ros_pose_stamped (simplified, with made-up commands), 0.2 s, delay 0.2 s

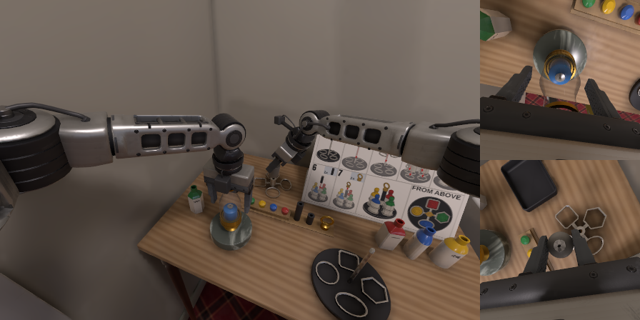R 631 -166 124, 32 35 -88, 74 -68 0, 37. L 477 -13 127, -1 0 -100, -44 -90 0, 85. Base. Camera 127 -8 517, 81 -7 -58, -9 -100 0
right_pose: {position: {x: 0.6311, y: -0.1662, z: 0.1235}, orientation: {x: -0.887, y: -0.389, z: -0.226, w: 0.099}}
right_gripper: {position: 0.0365}
left_pose: {position: {x: 0.4769, y: -0.0131, z: 0.1272}, orientation: {x: 0.975, y: -0.224, z: -0.003, w: 0.001}}
left_gripper: {position: 0.0845}
base: {forward: 0.0000, left: 0.0000, turn_left: 0.000}

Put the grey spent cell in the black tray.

right_pose: {position: {x: 0.6311, y: -0.1664, z: 0.1238}, orientation: {x: -0.887, y: -0.389, z: -0.226, w: 0.099}}
right_gripper: {position: 0.0336}
left_pose: {position: {x: 0.4763, y: -0.0132, z: 0.1425}, orientation: {x: 0.974, y: -0.225, z: -0.001, w: 0.000}}
base: {forward: 0.0001, left: 0.0000, turn_left: 0.000}
